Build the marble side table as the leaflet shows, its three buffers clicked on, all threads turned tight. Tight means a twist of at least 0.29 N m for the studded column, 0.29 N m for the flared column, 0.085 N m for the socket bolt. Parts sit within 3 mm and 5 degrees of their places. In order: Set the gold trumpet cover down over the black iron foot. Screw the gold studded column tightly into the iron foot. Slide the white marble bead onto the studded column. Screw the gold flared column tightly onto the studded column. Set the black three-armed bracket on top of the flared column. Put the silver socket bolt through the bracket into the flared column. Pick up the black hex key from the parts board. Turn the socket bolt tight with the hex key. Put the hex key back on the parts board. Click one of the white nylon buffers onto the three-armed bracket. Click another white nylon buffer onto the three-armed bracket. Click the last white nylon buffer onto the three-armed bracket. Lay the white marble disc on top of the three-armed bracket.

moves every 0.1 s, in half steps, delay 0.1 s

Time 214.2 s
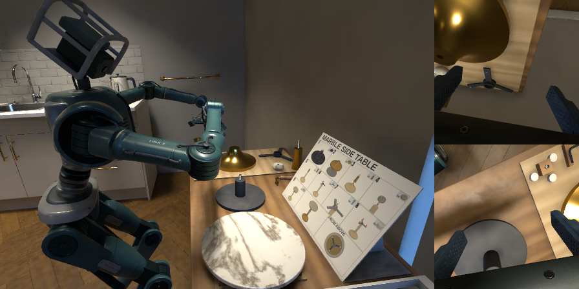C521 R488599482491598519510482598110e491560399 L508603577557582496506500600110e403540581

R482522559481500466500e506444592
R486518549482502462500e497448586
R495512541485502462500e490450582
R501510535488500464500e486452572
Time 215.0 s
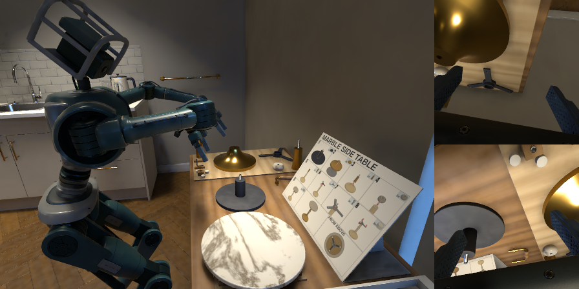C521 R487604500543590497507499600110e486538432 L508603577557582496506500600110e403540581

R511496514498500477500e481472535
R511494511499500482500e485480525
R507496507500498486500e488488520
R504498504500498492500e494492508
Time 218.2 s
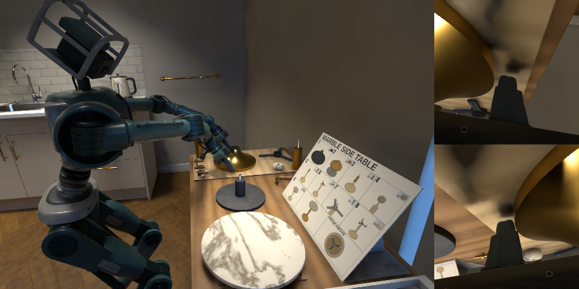C521 R516633515558582497506500600000e476556449 L516632580557582496507500600000e416558573

hold
hold
R500500503 L500500497
R500500508 L500500492
R500500514 L502500487
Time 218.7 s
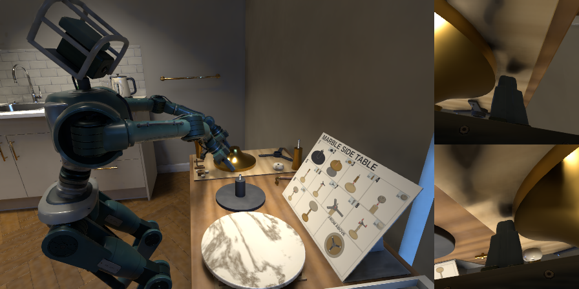C521 R516633516558582497506500600000e476557450 L516632578557582496507500600000e416557573

R500498514 L499500487500498500500
R500500514 L499500487
R498498518 L500500480
R497498520 L502500476
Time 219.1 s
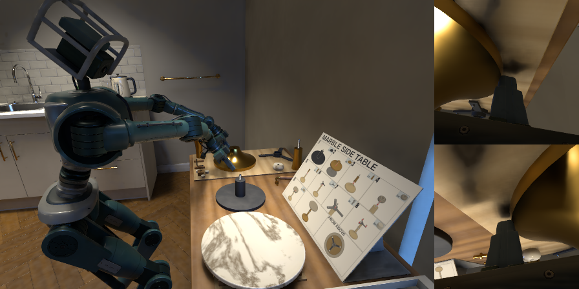C521 R517633517557582495507501600000e474557451 L516632578557582498505499600000e416556574

R495498521 L502500473
R494498523 L503500472
R493498524 L503500469
L505500468
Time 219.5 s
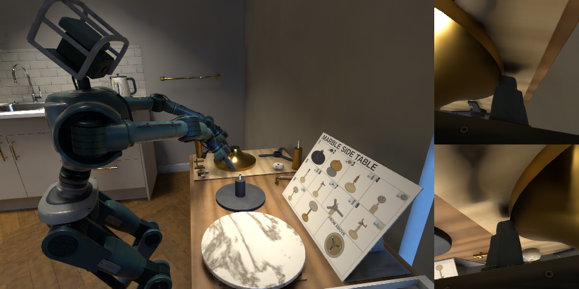C521 R517633517557582493508503600000e472558453 L516632578557582500504497600000e416556574

hold
hold
R491498520 L506500472
R493498515 L506500480
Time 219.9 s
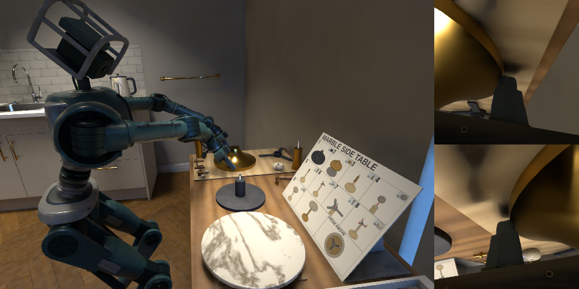C521 R517633517558581493508503600000e472558453 L516632578557582500504497600000e416556574

R491500508 L504500490
R493500501 L504500499
R496500493 L507502504
R499502484 L511506509
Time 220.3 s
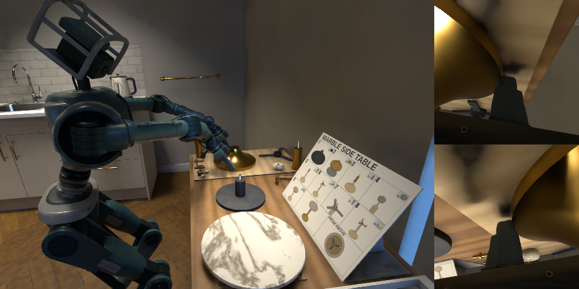C521 R516633517558582496506501600000e474558452 L516632579557582498506499600000e416557573

R502504484501500501500 L515508510
R500506489501502501500 L518506505499502499500
R499506493 L516506502
R500506497 L510506502
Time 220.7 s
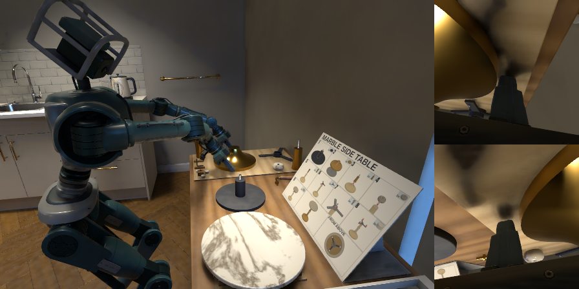C521 R516634514557582496507499600000e476557448 L520634580557582496507500600000e420561570

R500504500
hold
hold
R503500503
R507500507 L499498499
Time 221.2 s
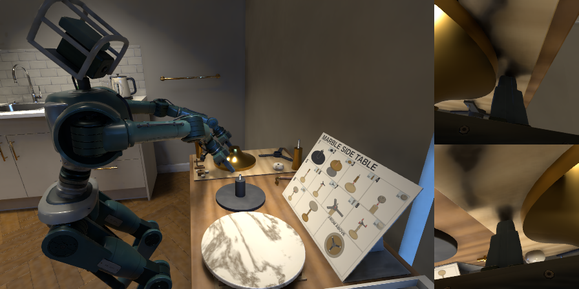C521 R516634514557582496507500600000e476557449 L521634580558582496507500600000e420562569

R507500510 L496498499
R507502510
hold
R501500501
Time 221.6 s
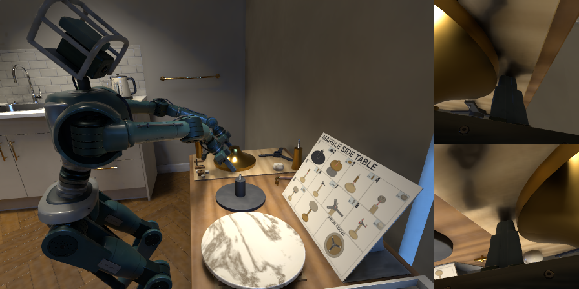C521 R518635516557582496507500600000e475558451 L520634580558582496507500600000e420561570

hold
L499500499
hold
hold
hold
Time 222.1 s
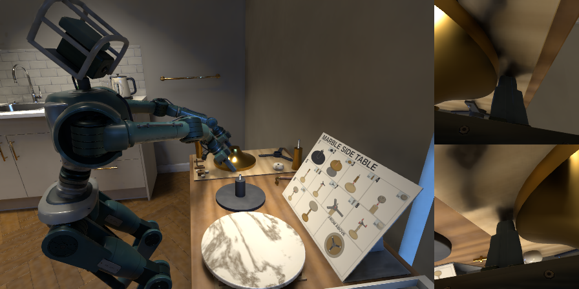C521 R518634516557582496507500600000e475558451 L520634580558582496507500600000e420561570

R501500504 L500500494
R503500511 L500500489
R500500514 L500500486
R498500518 L500500480
R495500521 L502500476499502501500
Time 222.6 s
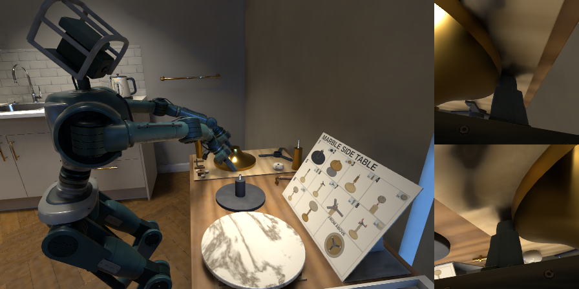C521 R519634517557582495508501600000e473559453 L520634580558582497506499600000e419560571

R494500523 L503500472
R493498524503496500500 L506500469
L505500468
R490498524 L505500465
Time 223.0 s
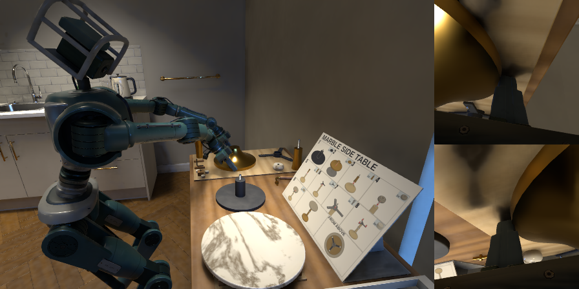C521 R519634517557582492510502599000e471560454 L519634580557582499505497600000e419560571

R491498525
hold
hold
hold
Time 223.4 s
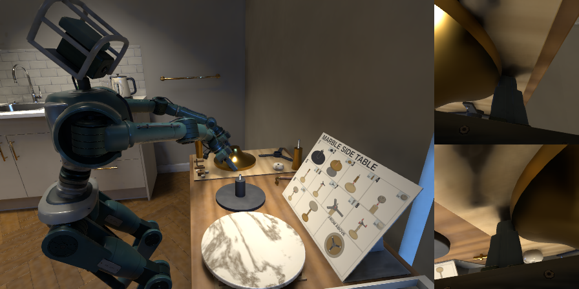C521 R519634517557582491511503599000e470561455 L519634580557582500504497600000e419559571

R490490524e497490503 L506492463e504496496
R490476524e497476503 L506476463e504480496
R491456525e499460501 L506460463e504464496
R490444524e501450501 L506450463e501458499
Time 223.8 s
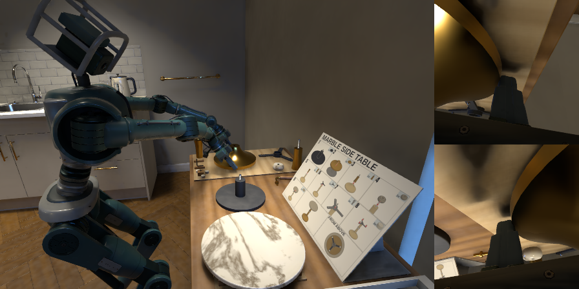C521 R519630517557582491511503599000e470556455 L519629580557582500504497600000e419554571

R490442524e503446500 L506446463e501456499
R490448524e500450503 L508450465e503456497
R488452525e500454503 L508454465e503460497
R491460525e497462503 L508462465e503468497
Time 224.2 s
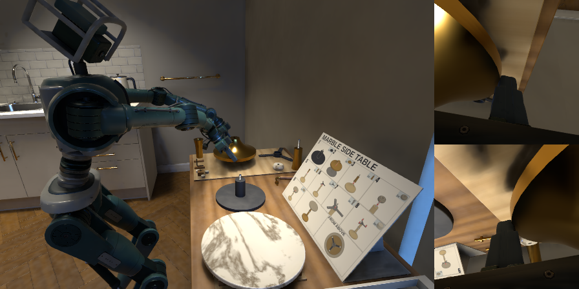C521 R519620517557582491511503599000e471548455 L519620580557582500504497600000e419547571

R491460525e497464503 L505466465e503468497
R490462524e497464503 L505468465e504470496
R490472524e494470506 L506476463e504476493
hold
